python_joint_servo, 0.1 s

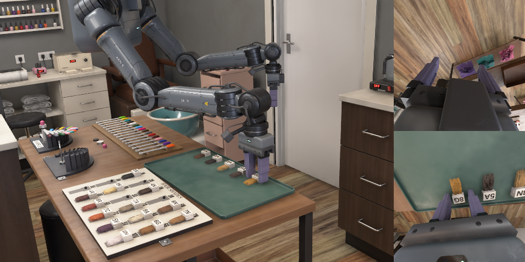R joints 31 15 23 62 1 -95 -72, 550 -519 19, 0 0 -100, -68 73 0, 41. L joints 34 -3 -7 67 5 -101 3, 614 183 56, 0 0 -100, 0 -100 0, 94. Torso joints 545. Base. Camera 573 -1651 511, -15 94 -30, 99 14 -7
right.servo_j([0.534, 0.267, 0.409, 1.077, 0.025, -1.666, -1.261])
right.gripper.move(0.041)
left.servo_j([0.596, -0.058, -0.115, 1.166, 0.085, -1.766, 0.044])
left.gripper.move(0.094)
torso.move(0.545)
base.move(0.000, 0.000, 0.000)

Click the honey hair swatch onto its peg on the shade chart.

right.gripper.move(0.003)
